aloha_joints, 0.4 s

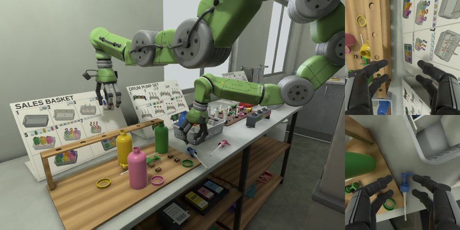R joints -28 -36 60 74 146 104 -69, 402 -32 911, 19 8 -98, -41 -90 -15, 41, tips 18 -28 147, 18 29 146, -18 29 146, -18 -29 146. L joints 2 38 38 28 133 130 -49, 664 214 1072, 0 0 -100, 100 0 0, 62, tips 18 39 146, 18 -39 146, -18 -39 146, -18 39 146. Torso joints 841. Base. Camera -89 560 1276, 68 -66 -31, -69 -72 0
[0.027, 0.667, 0.659, 0.482, 2.317, 2.272, -0.849, 0.49, 0.018, 0.039, 0.146, 0.018, -0.039, 0.146, -0.018, -0.039, 0.146, -0.018, 0.039, 0.146, -0.492, -0.635, 1.048, 1.295, 2.553, 1.812, -1.208, 0.32, 0.018, -0.028, 0.147, 0.018, 0.029, 0.146, -0.018, 0.029, 0.146, -0.018, -0.029, 0.146, 0.841, 0.000, 0.000, 0.000]

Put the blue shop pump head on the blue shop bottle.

[0.027, 0.666, 0.659, 0.483, 2.318, 2.272, -0.849, 0.49, 0.018, 0.039, 0.146, 0.018, -0.040, 0.146, -0.018, -0.040, 0.146, -0.018, 0.039, 0.146, -0.519, -0.621, 0.989, 1.286, 2.588, 1.736, -1.142, 0.33, 0.018, -0.028, 0.147, 0.018, 0.029, 0.146, -0.018, 0.029, 0.146, -0.018, -0.029, 0.146, 0.841, 0.000, 0.000, 0.000]
